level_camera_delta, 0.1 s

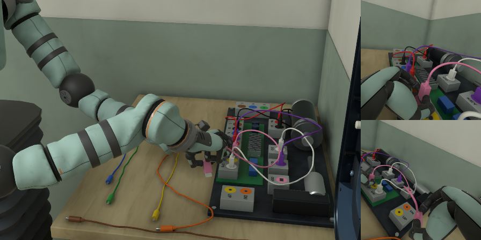R 63 507 931, 7 92 39, 98 -13 14, 5, tips 14 24 92, 15 47 94, 5 37 53. L 146 600 1164, 82 55 -14, -20 6 -98, 4, tips 19 -27 91, 15 -51 92, 6 -38 53. Base. Camera 1484, 0 40 92, 100 -1 0

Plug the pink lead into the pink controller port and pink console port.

R501500500500500500495t503521487i505478482m500500500 L500507500500500501496t500473479i506526479m500500500 B500500500
